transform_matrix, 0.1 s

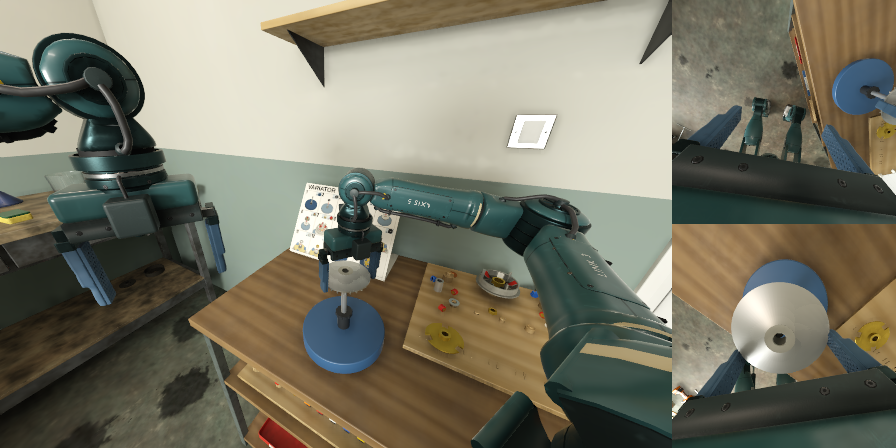R 440 -272 193, 2 4 -100, -9 -100 -4, 109. L 416 24 333, 0 0 -100, 0 -100 0, 110. Base. Head -30 25. Camera 109 -46 512, 79 -45 -42, -50 -87 0
right matrix: 0.996 -0.088 0.019 0.440 -0.089 -0.995 0.041 -0.272 0.015 -0.043 -0.999 0.193; gripper: 0.109
left matrix: 1.000 0.000 0.000 0.416 0.000 -1.000 0.000 0.024 0.000 0.000 -1.000 0.333; gripper: 0.110
base: 0.000 0.000 0.000
head: -0.524 0.435

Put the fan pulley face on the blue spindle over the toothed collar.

right matrix: 0.996 -0.088 0.029 0.440 -0.089 -0.995 0.035 -0.274 0.026 -0.037 -0.999 0.169; gripper: 0.103
head: -0.523 0.435
